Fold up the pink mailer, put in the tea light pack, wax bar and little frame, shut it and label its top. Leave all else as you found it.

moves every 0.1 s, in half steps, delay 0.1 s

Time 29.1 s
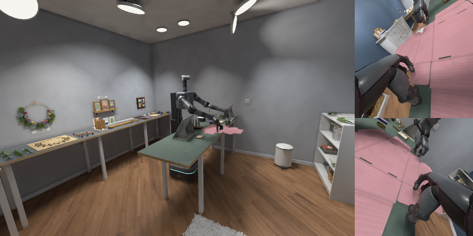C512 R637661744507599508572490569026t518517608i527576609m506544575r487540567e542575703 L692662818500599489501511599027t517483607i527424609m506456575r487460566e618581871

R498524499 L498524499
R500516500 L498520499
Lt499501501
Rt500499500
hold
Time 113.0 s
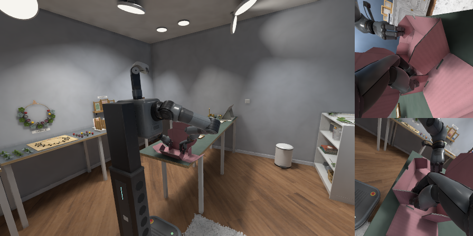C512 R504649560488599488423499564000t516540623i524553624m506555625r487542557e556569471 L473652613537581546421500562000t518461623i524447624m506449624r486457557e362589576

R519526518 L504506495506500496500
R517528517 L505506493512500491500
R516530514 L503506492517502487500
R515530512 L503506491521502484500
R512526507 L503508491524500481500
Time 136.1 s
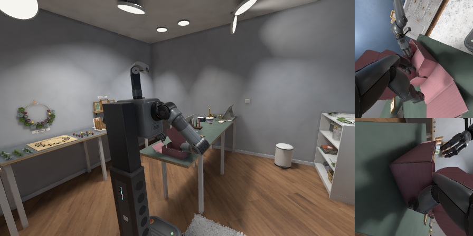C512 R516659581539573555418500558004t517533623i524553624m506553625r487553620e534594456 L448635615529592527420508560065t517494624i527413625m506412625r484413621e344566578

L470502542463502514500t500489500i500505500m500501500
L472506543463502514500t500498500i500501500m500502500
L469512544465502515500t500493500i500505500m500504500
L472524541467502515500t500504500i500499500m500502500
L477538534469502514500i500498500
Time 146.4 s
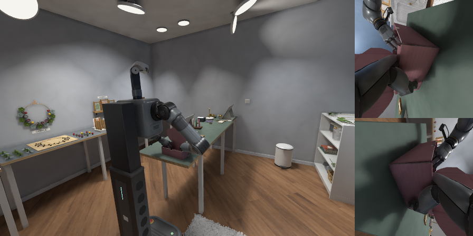C512 R516659581540573555418500558004t517533623i524553624m506552624r487553620e534594457 L469657616538576553419500558006t514461621i525438623m506438623r486439621e359591572

L505530487515504488500r500500499
L503534486517504489500r500499500
L503536486514504490500r500502499
Lr500504499
Lt504471485
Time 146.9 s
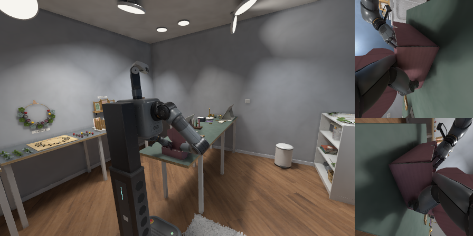C512 R516659580540573555419501558004t517533623i524553624m506552624r487553620e534594456 L470656616541569559418501557004t518462621i525442622m506440622r486439620e359594566

Lr500502499
Lt503477490i499508497m500503499r500501500
Ri499490496m500487492 L500538487513506500500t501492497i500503499m500501500
L498538489516506502500t500501500i500499500m500499500r500499500
L495538490516506502500t500501500i500499500m500499500
L495536492516506502500t500501500i500498500m500498500r500497500
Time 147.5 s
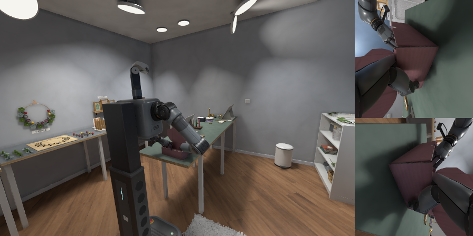C512 R516659580540573555419500558004t517533623i524553624m506552624r487553620e534594456 L470657616540569561418498557007t517464622i525441622m506440622r486440620e359595565

L493534495515504501500t500501500i500498500m500497500r500497500
R501508503 L491532497515504501500t500501500i500498500r500497500
Lt500501500m500499500
hold
hold
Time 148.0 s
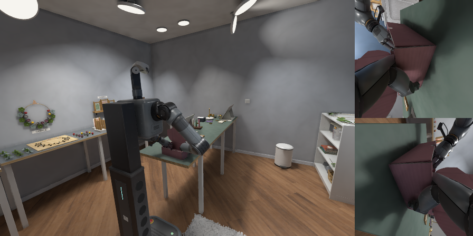C512 R516659580540573555419500558004t517533623i524553624m506552624r487553620e534595456 L470657616538568563419492558011t517465622i525438622m506437622r486436620e360596564

Rt504527489i499491496m500488493 L494530493506502496500t500501500i500499500r500499500
R504506501t502512497i500496499m500495498r500499499 L494526493499502497500t500511501i501490501m500492501r499491500
R504506500t500499500i500501500m500501500r500501500 L498520495497504497500t500518502i502483502m500485502r499485501
R505504498502500501500t500499500i500501500r500501500 L501514496498504495500t500522502i502479502m500482502r499485501
R506504496t500499500i500502500m500502500r500502500 L504510495496506494500t500522501i502479501m500480501r499484501
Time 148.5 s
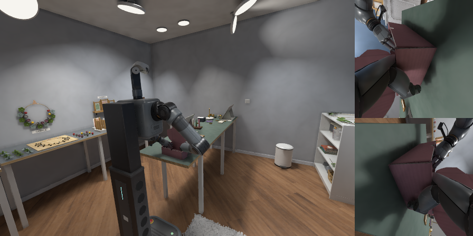C512 R516659580539573555419500558007t517531623i524554624m506554625r487554620e534594456 L469658615536571560418494557036t517478623i526425624m506427624r485425621e359596565

R506504496502500501500t500498500i500502500r500502500 L505506493493506495500t500518500i502483500m500483500r499484500
R508502496t500496500i500505500m500505500r500505500 L506502496493506495500i501491500
R508500496502500501500t500492500i501512500m500515500r499509500 L507496494492506497500i500498500
R508486496500500500500t500488500i502516500m500520499r499515500 L507482494494504498500
R505468498497500503500t500485500i502519500m500518499r498518501 L509466493494504500500
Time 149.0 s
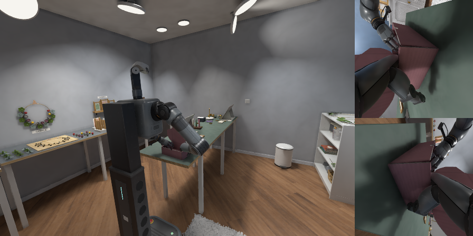C512 R516658580540573555419500559023t517525624i525563624m506564625r486561620e533595455 L469657615538575554419498558076t517499624i528407625m506407624r483407621e359592570

R506450502490500509500t500483500i502518500m500517500r498519501 L511450493489504507500
R505438504482500515500t500482500i502518500m500516500r498520500 L510438497480502514500
R505432504476498519500t500482500i502518500m500517500r498520500 L506434500474500518500
R506432502473498522500t500483499i502518500m500518500r498519500 L504432501472500519500
R507430492471500521500t500486498i501514499m500517500r499515500e541452556 L497430501471500521500e490430543
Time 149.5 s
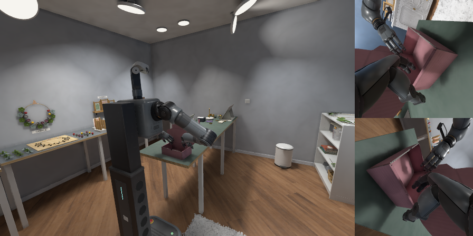C512 R517642580531584544419499559078t516498624i528593625m506592624r483593621e546583458 L469641615530586542419500559076t517500624i528407625m506407624r483407621e359581581

R508428484471500521500m500512500e533454548 L490428498471500521500
R512428474470498523500i501505499r499506499e529454543 L481426495471502521500
R514428469470498523500e525456537 L474426495471502521500
R515420469473500520500 L475420497473498520500
R519412471476500519500r500501500 L480414497474496518500
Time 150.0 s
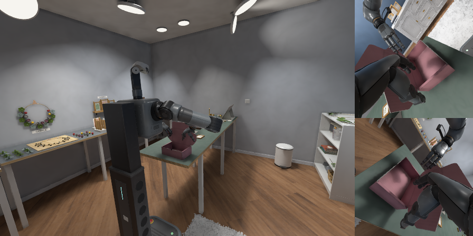C512 R518622574514597520419499559096t516488622i529606623m506607625r482606621e556564463 L463620614512598518419499559076t517500624i528407625m506407624r483407621e361567592

R524408475480500514500 L487410495480494514500
R529406479485500512500 L494408493486492510500
R531404484490502509500 L500406494491492507500
R533406486493502506500 L505408493492492504500
R535406487494502504500 L507408494494490504500
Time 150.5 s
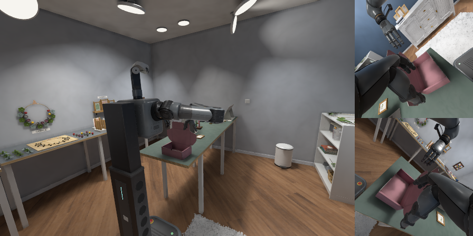C512 R523595568504600507420499560096t516487622i529606623m506607625r482607621e560550461 L459594612502600505416499554076t517500624i528407625m506407624r483407621e361556596

R535404487494502504500 L507408494494490504500e472450494
R533406486494502504500e508472541 L507408494495490502500e473450492
R529412485494500504500e508476543 L506414496495490502500e472460490
R521448490e510486542 L503448497e473480486
R510486495e509502539 L504486500497498501500e470492483
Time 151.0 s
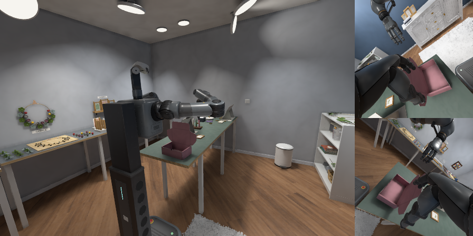C512 R530570565501600503420500560096t516487622i529606623m506607625r482607621e560540461 L459570611500600501411500546076t517500624i528407625m506407624r483407621e363545599

hold
hold
hold
hold
R505504493 L504502500
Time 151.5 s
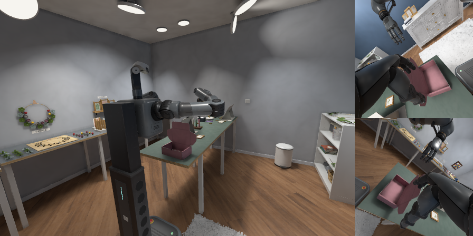C512 R531569565501600502420500560096t516487622i529606623m506607625r482607621e560539461 L459569611500600500411500546076t517500624i528407625m506407624r483407621e363545599

R505504493 L506502500
L506502500
hold
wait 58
B500500496
B499500489
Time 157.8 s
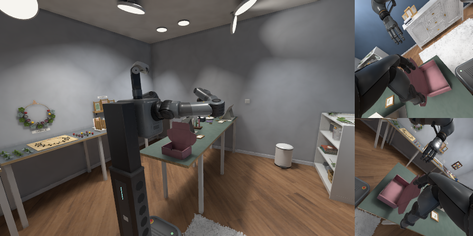C512 R530569565501600502420500560096t516487622i529606623m506607625r482607621e560539461 L459569610500600500411500546076t517500624i528407625m506407624r483407621e363545599

B497500480
B496500473
R508504490 B495500467
B494500461
L507502498 B493500455
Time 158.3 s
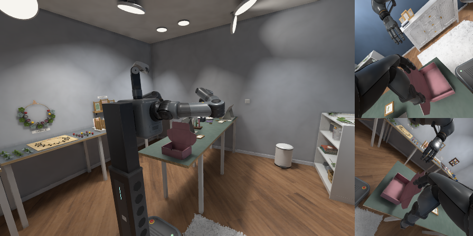C512 R535569556501600502425500566096t516487622i529606623m506607625r482607621e557539450 L468569607500600500415500553076t517500624i528407625m506407624r483407621e371545603

B493500450
B492500444
B491501439
B490501434
R503504492 B489501430
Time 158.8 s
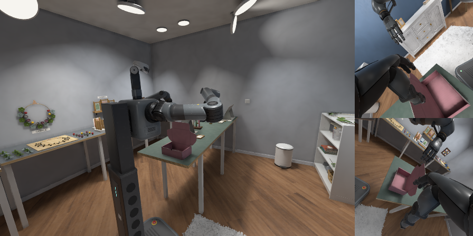C512 R544569531502600502439500580096t516487622i529606623m506607625r482607621e545539422 L488569594500600500427500568076t517500624i528407625m506407624r483407621e393545609

R503504492 L505502498 B489501426
B489501423
B488501421
R503506492499502502500 L506504496 B488501419
B488501417
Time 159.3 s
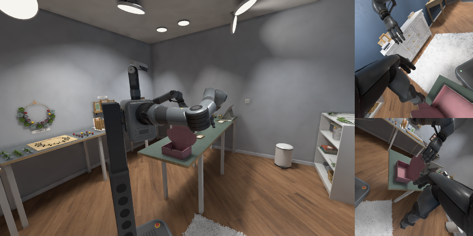C512 R548569493502600501464500593096t516487622i529606623m506607625r482607621e518539388 L512569569499600500449500586076t517500624i528407625m506407624r483407621e424545610

R500504494 B487501415
B487501415
L503502497 B487501415
B488501416
B488501418
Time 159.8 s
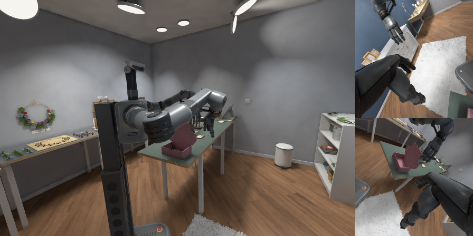C512 R539569450502600500496500600096t516487622i529606623m506607625r482607621e478539361 L529569534500600500478500598076t517500624i528407625m506407624r483407621e459545601

B488501419
B488501421
B489501425
B490501429
B490500433
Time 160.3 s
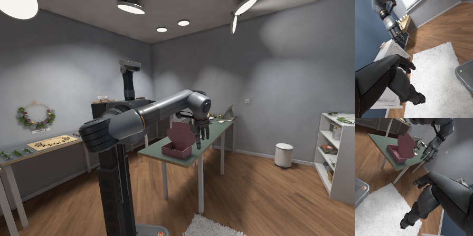C512 R519569415502600500526500597096t516487622i529606623m506607625r482607621e434539348 L534569498500600500509500600076t517500624i528407625m506407624r483407621e487545583

B490500437
R500504496 B491500442
B492500447
L501504496 B493500453
R500504496 B494500459
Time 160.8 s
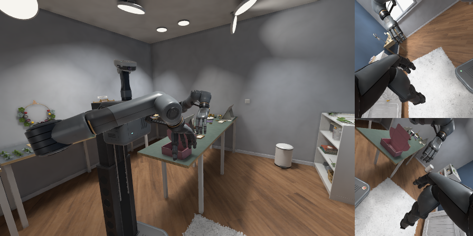C512 R497569393502600499547500588096t516487622i529606623m506607625r482607621e399539347 L531569470500600500531500595076t517500624i528407625m506407624r483407621e505545563

B495500465
L503502497 B496500472
B497500478
L503502499 B499500484
R503502503500498500500 L505504504 B501500491
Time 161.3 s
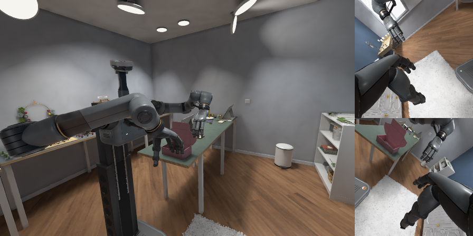C512 R483569383502600499558500582096t516487622i529606623m506607625r482607621e381539350 L526569456500600501543500590076t517500624i528407625m506407624r483407621e511545553

R509502510500498500500 B503500499
B505500506
B508500511
R525506507 B511500514
B514500514
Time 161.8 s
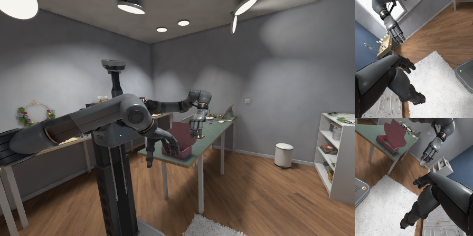C512 R480568382503600499558499581096t516487622i529606623m506607625r482607621e387541348 L524568454501600500544499590076t517500624i528407625m506407624r483407621e512545552

B517501514
L511506483502500501500 B520501514
B523501516
L504500500 B526501518
R506498500 B530501523
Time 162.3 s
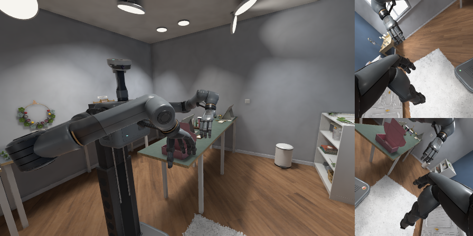C512 R498570381502600499553499585096t516487622i529606623m506607625r482607621e407543343 L537569456500600501538499592076t517500624i528407625m506407624r483407621e518546552

R511500498 L510502502 B534501526
B538501528
B542501530
B544501533
B547502536
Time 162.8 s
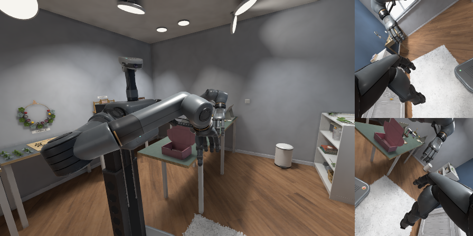C512 R524569383502600499544500590096t516487622i529606623m506607625r482607621e438543335 L556569461500600501529499596076t517500624i528407625m506407624r483407621e527546554

B551502542
R510502502 B553502541
B555502538
B557502542
B561502540
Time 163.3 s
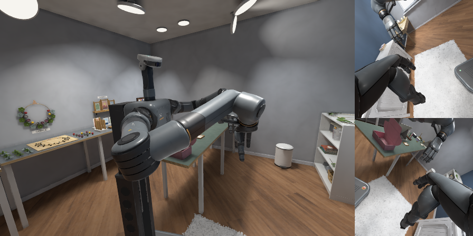C512 R562570390502600500530500595096t516487622i529606623m506607624r482607621e483543329 L581569472499600501514499599076t517500624i528407625m506407624r483407621e538546560

B562502542
B563503548
B566504556
B567504552
R471490504 L473492505 B567504548
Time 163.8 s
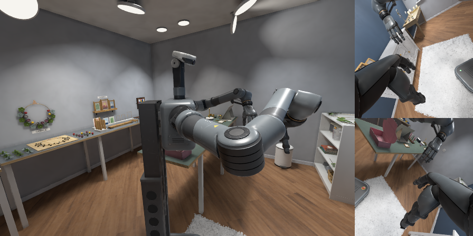C512 R610571404501600501513499599096t516487622i529606623m506607624r482607621e536541329 L615570488498600501496499600076t517500624i528407625m506407624r483407621e551545569

B568504549
B569504551
B571504551
B573504552
B573504553
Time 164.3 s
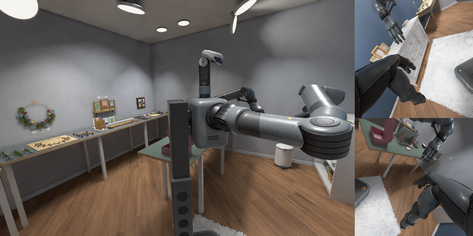C512 R652569430502600501493499600096t516487622i529606623m506607625r482607621e597541342 L640569514499600500477499597076t517500624i528407625m506407624r483407621e563544581

B573504554
B573504554
B573504554
B573504554
B573504553
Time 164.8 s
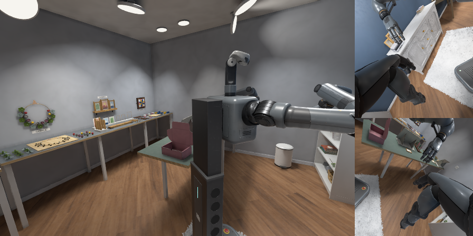C512 R693569466502600501473499596096t516487622i529606623m506607625r482607621e657541369 L664569546499600500457499590076t517500624i528407625m506407624r483407621e575545596

B572504553
B571504552
B570504552
B569504550
B569504549
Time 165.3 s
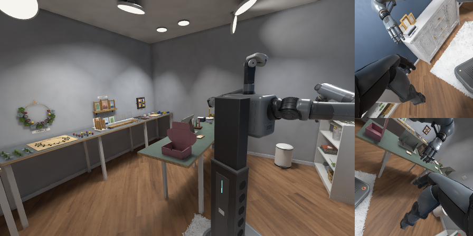C512 R725569510501600502454499589096t516487622i529606623m506607625r482607621e710541407 L681569582499600500439499580076t517500624i528407625m506407624r483407621e583545612

R500502500 L500502500 B567504548
B565504547
B563503544
B562503541
B560503541
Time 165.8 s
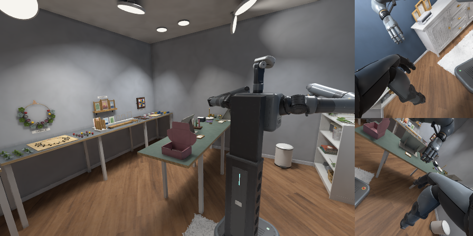C512 R746570557501600501437499578096t516487622i529606623m506607624r482607621e751541451 L689570618499600499425500566076t517500624i528407625m506407624r483407621e587545628

B558503540
B555502536
B552502533
B549502534
R486492497 B546502533
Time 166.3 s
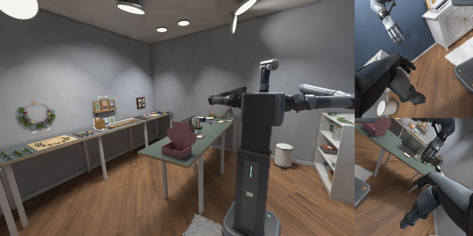C512 R760571597500600501426499567096t516487622i529606623m506607625r482607621e778537490 L693570648498600500416498554076t517500624i528407625m506407624r483407621e585542641

B544501529
B542501526
B537500525
B535500523
R488492487 B532500522
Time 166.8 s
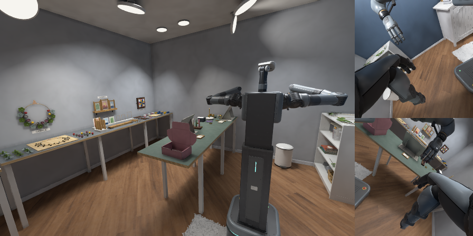C512 R763571630500600501418499557096t516487622i529606623m506607624r482607621e795538527 L691570673498600499410499543076t517500624i528407625m506407624r483407621e585542652

B529500520
B525500518
L505500498 B522500515
R505500491 L502498494 B519500513
B515500511
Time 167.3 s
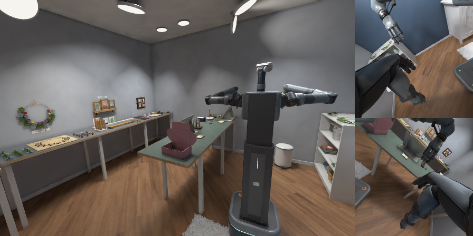C512 R762570650501600501414500551096t516487622i529606623m506607624r482607621e803538550 L687569687499600499407499536076t517500624i528407625m506407624r483407621e584542659

B511500509
B507500508
B504500505
B503500503
B506500500
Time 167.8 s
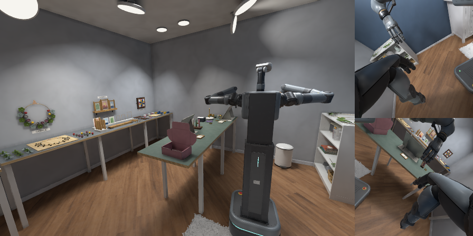C512 R762570657501600502413500549096t516487622i529606623m506607624r482607621e806538558 L686569692499600499406499534076t517500624i528407625m506407624r483407621e584542662

L497500497 B513500498
B521500496
B527500493
B534499490
B540499488
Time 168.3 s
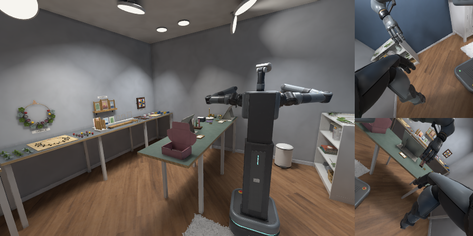C512 R766569664501600502413500549096t516487622i529606623m506607624r482607621e809538565 L689569699499600500406499534076t517500624i528407625m506407624r483407621e588542670

B545499489
B549499490
R510510525 B555499489
L514516531 B559499489
B562499489
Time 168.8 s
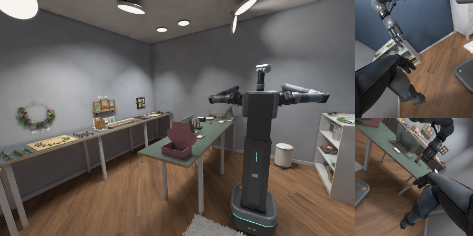C512 R780568680501600503415499552096t516487622i529606623m506607624r482607621e820540587 L704568719500600500407499537076t517500624i528407625m506407624r483407621e606544698

B564499488
B565499488
B566499487
B566499487
B565499488
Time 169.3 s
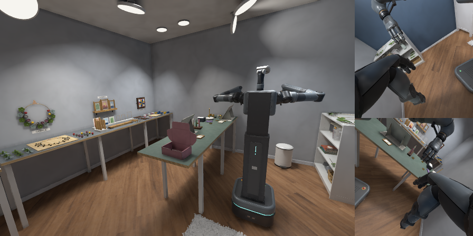C512 R801569708501600502417499556096t516487622i529606623m506607624r482607621e836540612 L727569750499600500409499542076t517500624i528407625m506407624r483407621e628544733

B563499489
B562499489
B559499489
R498498495 B554499490
B550499491
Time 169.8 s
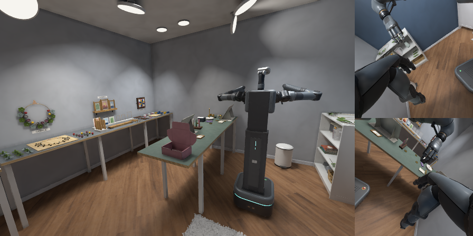C512 R823570734501600502420499560096t516487622i529606623m506607624r482607621e853540635 L751569780499600500411499546076t517500624i528407625m506407624r483407621e651544766

B546499492
B541499494
B534500495
B527500496
B521500496
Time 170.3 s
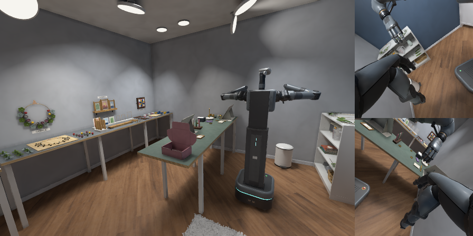C512 R838570751500600502422499563096t516487622i529606623m506607624r482607621e865540651 L769570799499600499413499549076t517500624i528407625m506407624r483407621e667544788

B514500496
B507500498
hold
hold
hold
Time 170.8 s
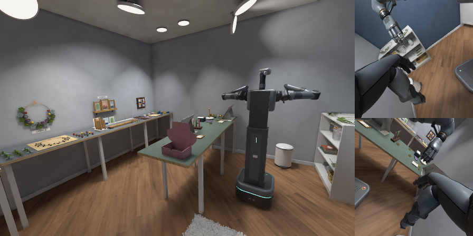C512 R843570756501600502423499563096t516487622i529606623m506607624r482607621e869540655 L773570804499600500413499550076t517500624i528407625m506407624r483407621e672544794

hold
hold
hold
hold
hold
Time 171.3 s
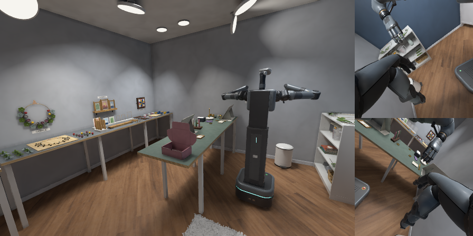C512 R842570755501600502423499563096t516487622i529606623m506607624r482607621e869540655 L773569804499600500413499550076t517500624i528407625m506407624r483407621e672544794

hold
hold
hold
hold
hold
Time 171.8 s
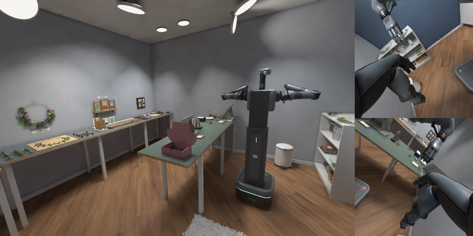C512 R842570755501600502423499563096t516487622i529606623m506607624r482607621e869540655 L773569804499600500413499550076t517500624i528407625m506407624r483407621e672544794

hold
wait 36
B505500504
B513500512
B522500523
R503504510 B530501532
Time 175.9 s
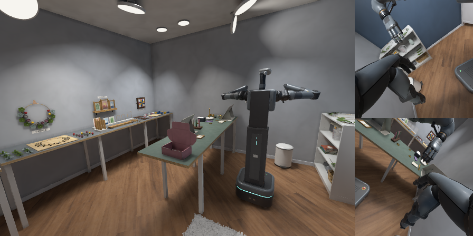C512 R842569759501600503421499562096t516487622i529606623m506607624r482607621e870540658 L772569806499600500412499548076t517500624i528407625m506407624r483407621e672544795

L500504511 B538502540
R499502508 B545502546
B552502550
B557503555
B561504561
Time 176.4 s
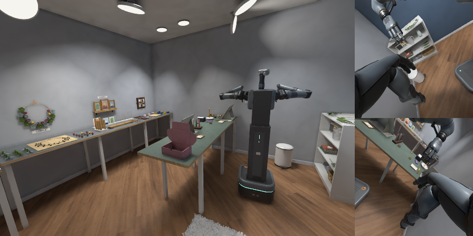C512 R840569796500600502412499548096t516487622i529606623m506607624r482607621e883540698 L763569831499600500405499533076t517500624i528407625m506407624r483407621e666544802

L499502504 B565504564
R496500505 B567504564
B567504564
B566504565
B564504562
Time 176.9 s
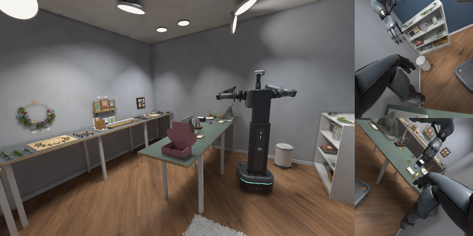C512 R826570850500600502403499525096t516487622i529606623m506607624r482607621e892540763 L742569865499600499400499508076t517500624i528407625m506407624r483407621e656544812

B560504559
B556503555
B551503548
B545502542
B537502536
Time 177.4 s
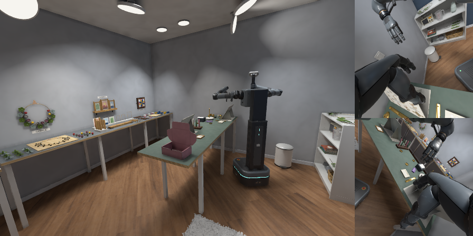C512 R802570892499600502400499504096t516487622i529606623m506607624r482607621e885541823 L718569888500600499401499487076t517500624i528407625m506407624r483407621e644544818

R502498494 L502498494 B529502528
B521501520
B512501509
R505498493 L504496495
L506496496
